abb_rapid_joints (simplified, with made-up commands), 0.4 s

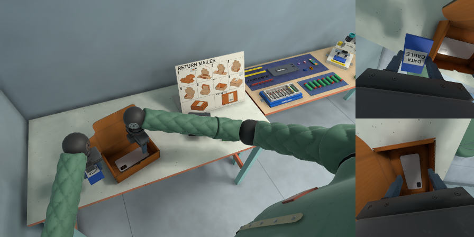R joints 40 13 -58 93 41 -103 141, 708 88 109, 0 0 -100, -99 -14 0, 67. L joints 22 38 -29 107 45 -105 37, 691 315 128, 0 0 -100, 6 -100 0, 59. Torso joints 839. Base. Camera 174 268 1007, 50 -37 -78, -55 -83 4
T_ROB_R: MoveAbsJ [40.1,12.5,-57.9,92.9,40.5,-103.2,141.3], v10, fine, tool0;
T_ROB_R: g_MoveTo 66.8;
T_ROB_L: MoveAbsJ [22.1,38.4,-28.9,107.0,44.8,-104.8,37.4], v10, fine, tool0;
T_ROB_L: g_MoveTo 58.7;
Set_torso [838.5];
Set_base [0.0,0.0,0.0];

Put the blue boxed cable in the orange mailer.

T_ROB_R: MoveAbsJ [38.8,22.8,-57.5,102.7,45.0,-103.5,131.3], v300, fine, tool0;
T_ROB_R: g_MoveTo 66.7;
T_ROB_L: MoveAbsJ [25.5,31.2,-33.9,104.5,40.5,-106.2,41.2], v300, fine, tool0;
T_ROB_L: g_MoveTo 57.2;
Set_base [0.1,0.1,0.1];
